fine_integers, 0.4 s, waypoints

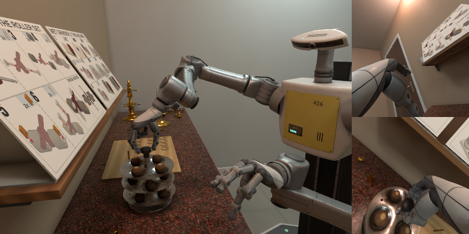R 733 -206 215, 0 -1 -100, 95 -31 0, 39, tips 14 23 134, 26 78 136, 6 78 136, -11 45 64. L 722 213 237, 89 2 -46, -44 -23 -87, 104, tips 9 10 133, 25 -111 135, 7 -113 136, -11 -44 71. Base. Camera 1027 575 558, -46 -85 -27, -87 49 -5
73326,-20602,21535,25375,18454,-125,3856,1413,2330,13366,2633,7829,13575,644,7783,13567,-1098,4471,6379,72225,21310,23731,-17601,13732,-10521,10370,874,1032,13265,2543,-11088,13538,652,-11317,13559,-1070,-4365,7105,0,0,0

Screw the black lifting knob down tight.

73369,-20765,21542,15664,27292,-35,3883,1462,2348,13393,2630,7842,13572,639,7818,13562,-1097,4361,6945,72225,21329,23690,-17600,13723,-10501,10370,858,1030,13312,2615,-11277,13464,612,-11267,13579,-1069,-4362,7084,-1,-7,0
